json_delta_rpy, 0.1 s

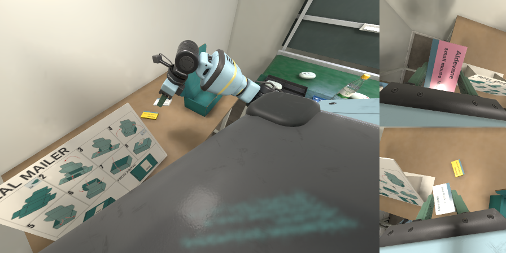R 520 -189 229, 36 38 -86, 65 -76 -6, 43. L 377 473 357, 32 12 -94, 34 -94 0, 66. Base. Camera 127 -43 586, 48 -35 -80, -59 -81 0

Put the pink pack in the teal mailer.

{"right": {"grip": 0.32}, "left": {"grip": 0.54}, "base": {"forward": 1.0, "left": -8.2, "turn_left": -0.1}}
